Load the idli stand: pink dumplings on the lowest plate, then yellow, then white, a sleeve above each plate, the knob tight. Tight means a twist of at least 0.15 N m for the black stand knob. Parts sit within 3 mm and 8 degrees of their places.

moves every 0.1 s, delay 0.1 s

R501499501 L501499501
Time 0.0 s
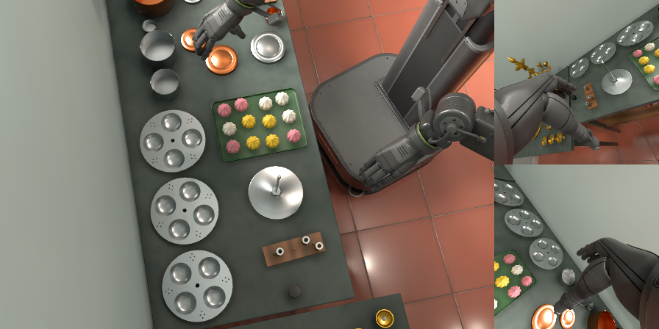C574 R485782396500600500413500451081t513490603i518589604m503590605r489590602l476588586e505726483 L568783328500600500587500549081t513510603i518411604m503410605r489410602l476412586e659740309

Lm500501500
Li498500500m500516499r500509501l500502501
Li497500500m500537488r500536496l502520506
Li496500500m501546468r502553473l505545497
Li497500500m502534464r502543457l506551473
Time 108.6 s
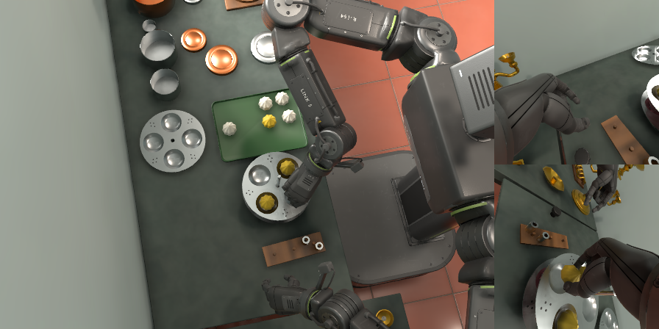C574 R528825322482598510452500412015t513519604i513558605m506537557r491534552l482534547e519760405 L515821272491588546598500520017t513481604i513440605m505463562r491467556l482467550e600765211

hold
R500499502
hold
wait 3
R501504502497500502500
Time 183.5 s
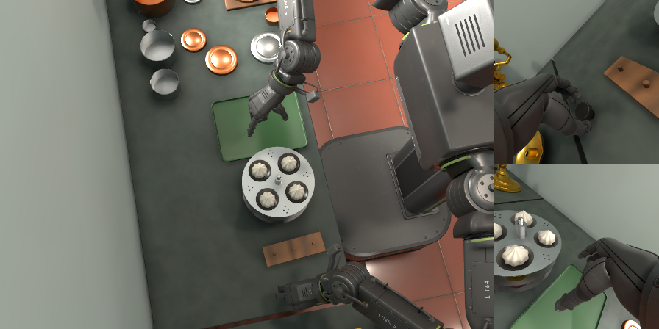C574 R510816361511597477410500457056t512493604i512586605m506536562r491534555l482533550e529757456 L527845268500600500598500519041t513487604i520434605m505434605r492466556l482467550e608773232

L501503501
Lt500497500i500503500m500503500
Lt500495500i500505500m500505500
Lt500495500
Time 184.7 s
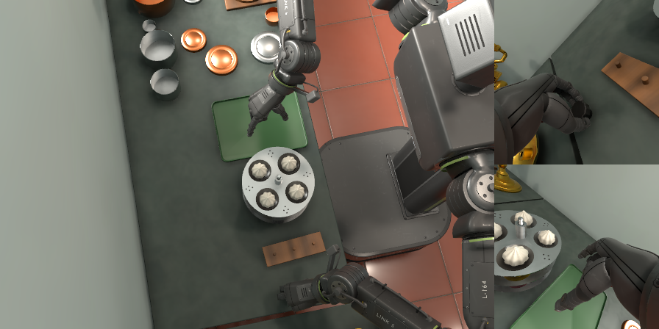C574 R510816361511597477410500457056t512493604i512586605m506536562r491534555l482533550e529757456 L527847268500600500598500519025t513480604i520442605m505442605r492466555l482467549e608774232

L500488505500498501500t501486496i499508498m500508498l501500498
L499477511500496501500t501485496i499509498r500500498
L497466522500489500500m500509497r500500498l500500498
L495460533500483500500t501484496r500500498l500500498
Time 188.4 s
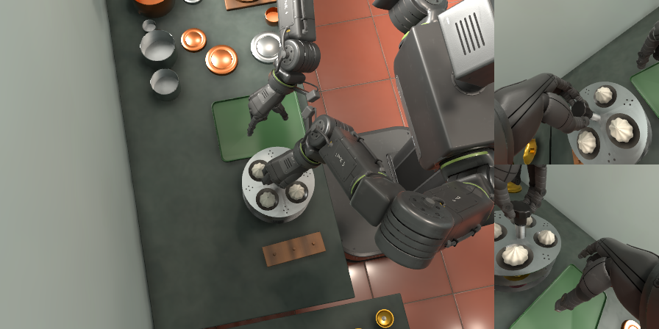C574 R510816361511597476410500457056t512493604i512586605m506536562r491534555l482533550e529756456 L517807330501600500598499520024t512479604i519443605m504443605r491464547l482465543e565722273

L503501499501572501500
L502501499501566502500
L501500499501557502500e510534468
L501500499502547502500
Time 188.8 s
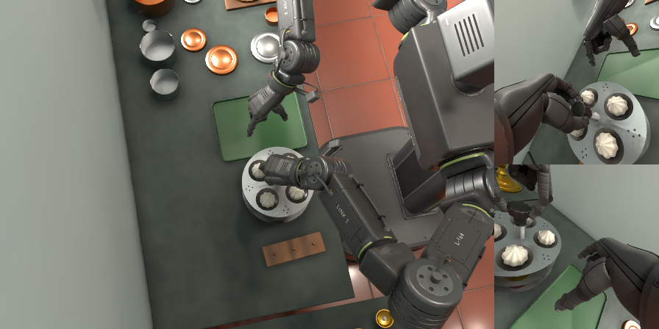C574 R510816361511597476410500457056t512493604i512586605m506536562r491534555l482533550e529756456 L517807329501600499583498444024t512479604i519443605m504442605r491464547l482465543e571734256

L500500499502531501500
hold
L501500500501507500500
hold
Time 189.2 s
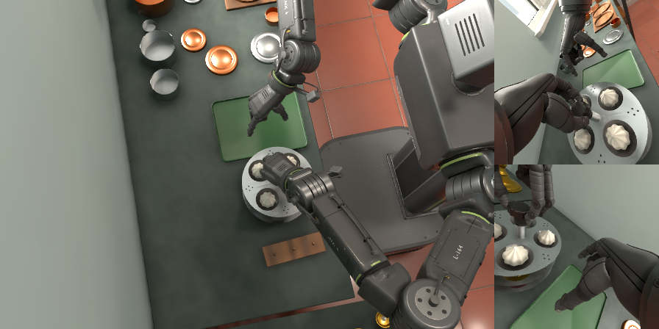C574 R510816361511597476410500457056t512493604i512586605m506536562r491534555l482533550e529757456 L517807329500600500560500420024t513479604i519443605m504442605r491464547l482465543e571741252

L501500500
hold
hold
L501499499500499500500t500490498i500506499m501505499
L500499499500496500500t500501500i500501500m500501500
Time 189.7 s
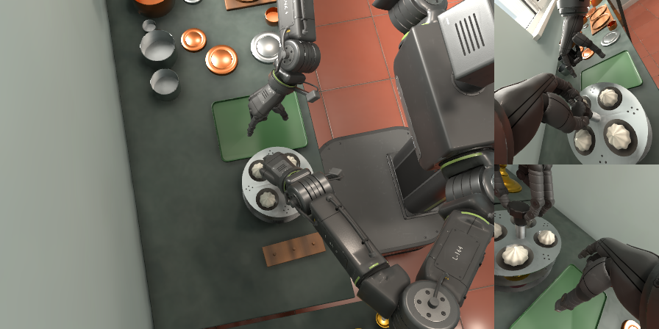C574 R510816361511597476410500457056t512493604i512586605m506536562r491534555l482533550e529756456 L517807329500600500559500419024t513479604i519443605m504442605r491464547l482465543e571741251

L500499499499488499500i500499500m500499500
L501499499499476499500t500501500i499498500m499499500e499488508
L501499500498460498500t500502500i499498500m500498500e494485513
L501499500498445497500t500503500i500498500m500498500
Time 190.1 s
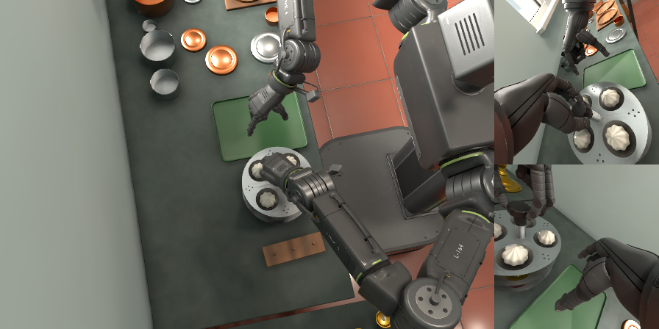C574 R510816361511597476410500457056t512493604i512586605m506536562r491534555l482533550e529756456 L517806329501600499571499430028t513481605i520440605m504440605r491464547l482465543e571738253

L499499500498436497500t500506500i500495500m500494500r500500502l500500502
L499498501499431497500i500494500m501494500r500501503l500501502e474478540
L499498501500430497500t500503500m501497500r500501506l501502505e473475548
L500498501500429497500i500499500m501500500r500501505l500501503e475472556
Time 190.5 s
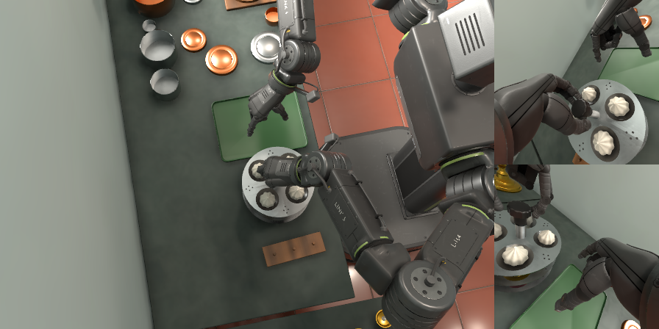C574 R510816361511597477410500457056t512493604i512586605m506536562r491534555l482533550e529756456 L517807329507600500599493491040t513486605i519434606m505434605r492465549l482466544e564731264

L500499500501429496500i500501500r500500503e481467563
L501499499501430496500m500501500r500500502l500500501e489464569
L502499499501430498500l500500501e492470568
L502499499500431499500l500500501
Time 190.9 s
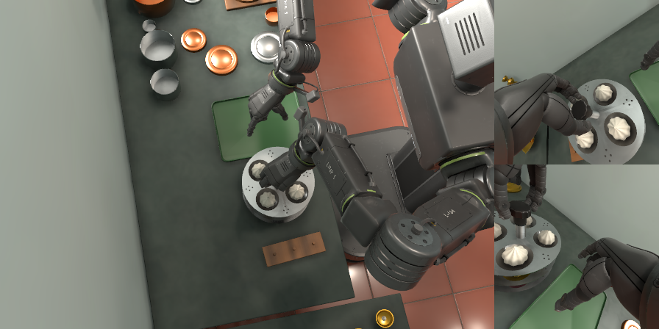C574 R510816361511597476410500457056t512493604i512586605m506536562r491534555l482533550e529756456 L517807329509599508577488562040t513487605i519434606m506434605r492466554l482467548e559720284

L502499500500440500500r500500501l500500501e491492545
L502499500500452500500t500497500i500503500m500503500r500501501l501500502e495493538
L502499500500470500500t500495500i500505500m500505500
Lt500495500i500505500m500505500
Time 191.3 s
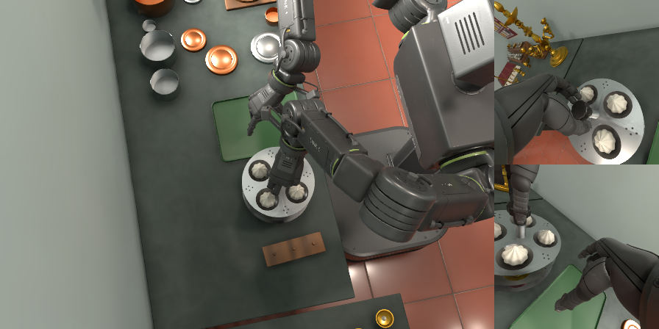C574 R510816361511597476410500457056t512493604i512586605m506536562r491534555l482533550e529756456 L517806329503599512524488596037t513486605i519436606m505436605r492466555l482467549e558717297

L502499500500494500500t500495500i500506500m500505500
Lt500496500i500506500m500506500
Lt500496500i500501500m500501500
Lt500497499i500503499m500502499
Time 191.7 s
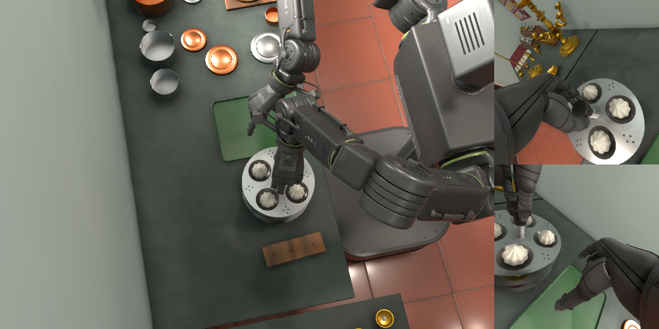C574 R510816361511597476410500457056t512493604i512586605m506536562r491534555l482533550e529756456 L517806329502599512516488598027t513481605i520441606m506441606r492467555l482467550e558717298

Lt501489497i499507498m500506497r500499499l500500499
Lt502482495i499511497m499510496r500500497l500500498
Lt502480494i499512497m499511496
L501499500500502500500i499512497r500500498l501500498
L501499500500512500500r500500498l501500498
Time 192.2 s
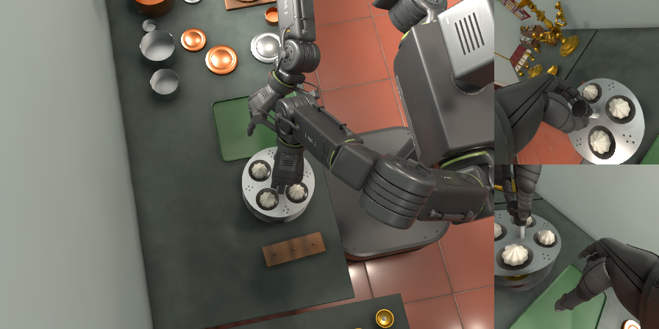C574 R510816361511597476410500457056t512493604i512586605m506536562r491534555l482533550e529756456 L517806329502599512516488598024t512479604i520442605m505442605r492466553l482467548e557717298

L500500500500524500500r500500498
L500500499500542500500r500500498l500500498e510496481
L500500500500557500500e509504462
L500499500500567500500r500500498l500500498
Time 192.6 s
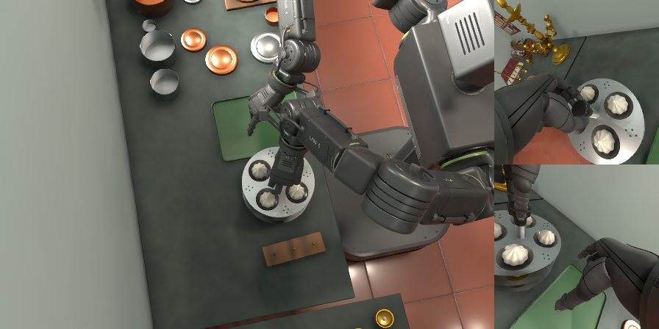C574 R510816361511597476410500457056t512493604i512586605m506536562r491534555l482533550e529756456 L517806329506599510544488589024t512479604i520442605m505442605r492467551l482467546e560716293

L500500500501571500500
L501500501501572500500
L501500501501572501500i498511497r500499499l500499499e517519445
L502500501500573501500e515531442
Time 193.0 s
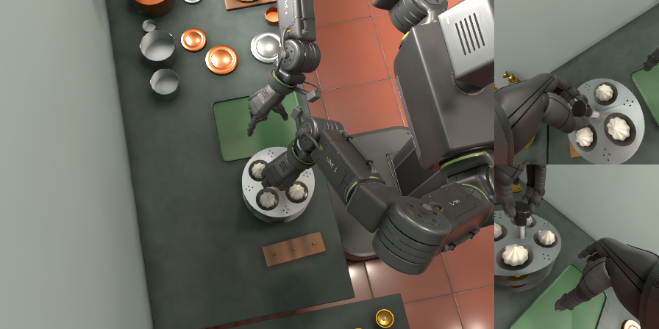C574 R510816361511597476410500457056t512493604i512586605m506536562r491534555l482533550e529756456 L517806329512599505590487541024t512479604i520442605m505442605r492467549l482467544e563720279

L502500501500573501500
L502500501500573501500
L502500500501573501500t502480494r499499499l500499499
L502500500501573501500
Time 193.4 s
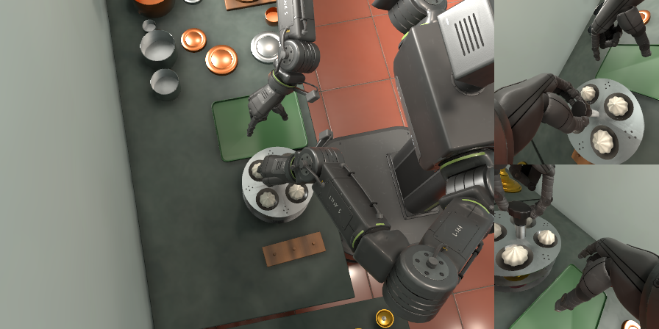C574 R510816361511597476410500457056t512493604i512586605m506536562r491534555l482533550e529756456 L517806329512599494588487454024t512479604i520442605m504442605r492466548l482466544e567732259

L502500500501573500500
L502500500501573500500
L502500500501574499500e475543502
L503500500502574499500e471533513
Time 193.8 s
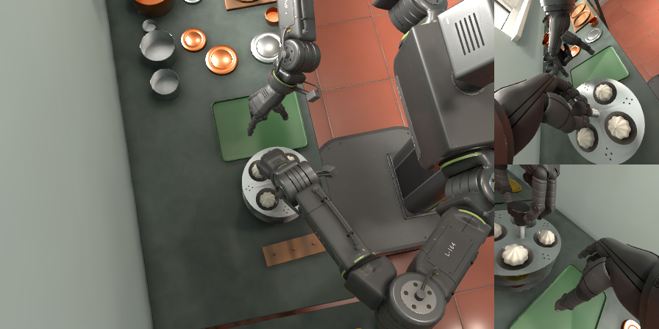C574 R510816361511597476410500457056t512493604i512586605m506536562r491534555l482533550e529756456 L517806329503599487528486405024t513479604i520442605m504442605r491465547l482465543e563747254

L503500500502573499500e469522522
L503500500501563498500e472511525
L503500500501550499500e477502525
L502500500500532499500
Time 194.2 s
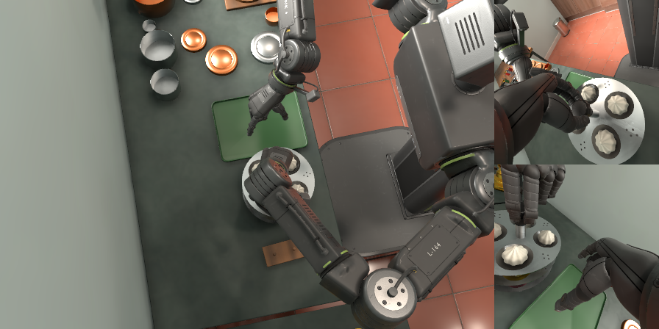C574 R510816362511597476410500457056t512493604i512586605m506536562r491534555l482533550e529756456 L516807329494599489462487408024t514478604i520441605m504442605r491465547l482465543e556752259

L502500499500517499500
hold
Lt499481494i499513497m501509497r500499499
hold
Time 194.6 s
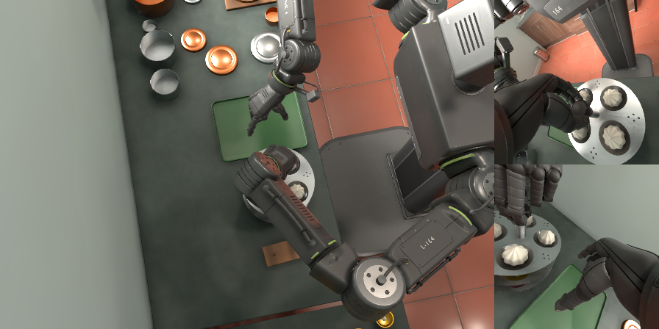C574 R510816361511597476410500457056t512493604i512586605m506536562r491534555l482533550e529756456 L517807329492599491438488422024t513478604i520441605m504442605r491465547l482465543e553752263

hold
Lt501490498i499506499m500505499
L501500500500497500500t501500500i499499500m499500500
L501500500500487500500t502501500i499499500m499500500e505495496
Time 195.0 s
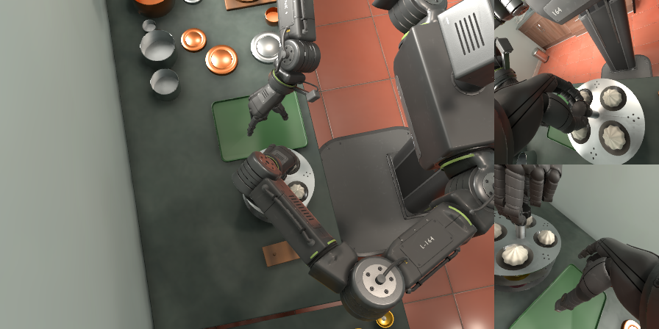C574 R510816361511597476410500457056t512493604i512586605m506536562r491534555l482533550e529756456 L517806329493599491438488423025t511479604i521442606m505441605r491464547l482465543e553752263

L501500500500475500500t501501500i500498500m499499500
L501499500499458500500t501501500i500498500m500498500
L501500500499443500500t501502500i500497500m500497500e525481481
L500499500500433500500t501506500i500495500m500494500r500500501l500501503
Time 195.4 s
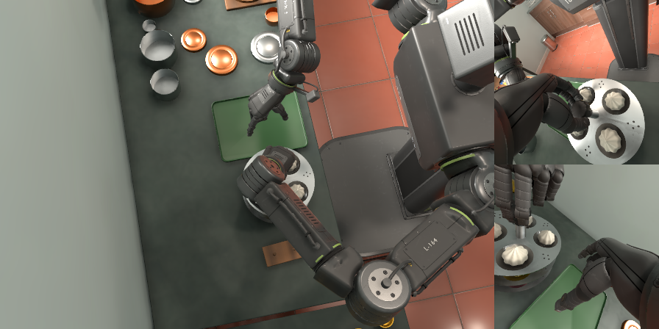C574 R510816361511597476410500457056t512493604i512586605m506536562r491534555l482533550e529756456 L517807329496599488464487407030t512481604i520439606m505439606r491464547l482465543e558749259

L500498500501429501500t500505500r500502505e530461492
L501498500502428501500m501498500r500501504l501502505e528455502
L501498500502428501500r500502504l500500503e523447515
L501498501502429501500r500502503l500500501
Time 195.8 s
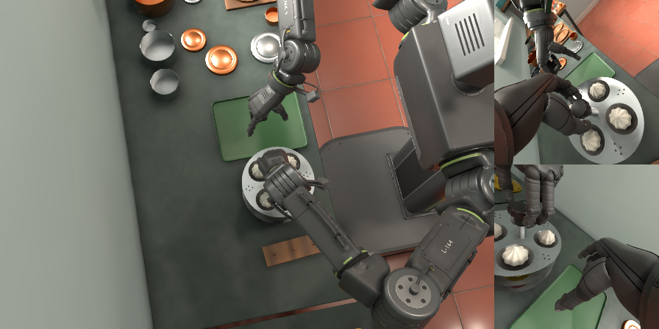C574 R510816361511597476410500457056t512493604i512586605m506536562r491534555l482533550e529756456 L516807329505599487540486409039t513486604i520435606m505434606r491466551l482467547e567735258

L502498501501430500500r500501503l500500501e508456530
L502498500501429500500e496480522
L500498500501428501500l500500501
L498498499501427502500r500499501l500500501
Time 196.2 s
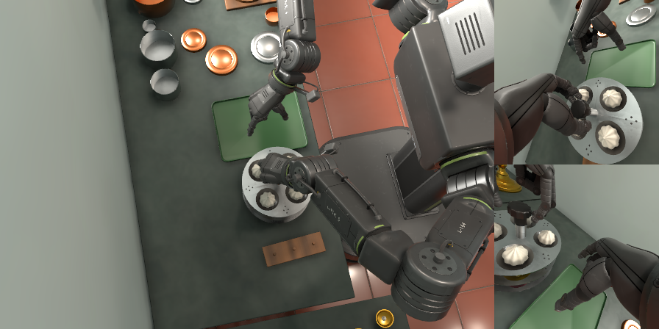C574 R510816362511597476410500457056t512493604i512586605m506536562r491534555l482533550e529756456 L518807329513599495592486463039t513486604i520434606m506435606r491467554l482466548e568724266

L498498499500426503500
L500499500499426502500
L501499500499426501500r500500501l501500501e482485556
L502499500499427501500
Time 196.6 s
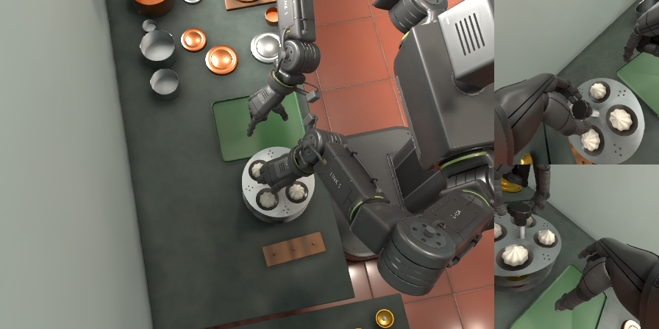C574 R510816361511597476410500457056t512493604i512586605m506536562r491534555l482533550e529756456 L517807329512599506590487542039t513486604i520434606m506435606r491466555l481466549e562720280

L502499500499428500500e484493552
L503499500499437500500i500501500l500501500
L503499500499449499500t500498500i500503500m500503500e492496538
L503499500499467500500t500495500i500506500m500506500
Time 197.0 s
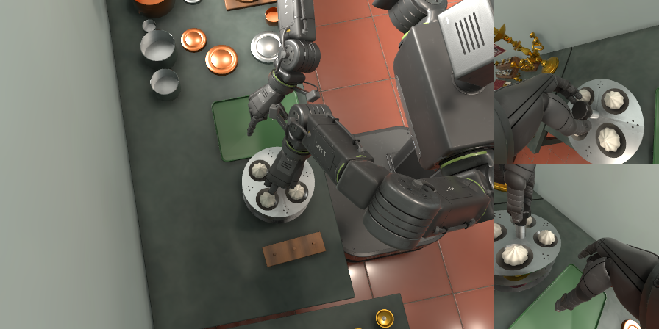C574 R510816362511597476410500457056t512493604i512586605m506536562r491534555l482533550e529756456 L517806329504599512537488592039t513486604i520435606m506435606r492466556l482467550e558718294

L502499500i500507500
L502499500500493500500t500496500i500507500m500506500
Lt500496500i500507500m500506500
Lt500496500i499502499m500501499
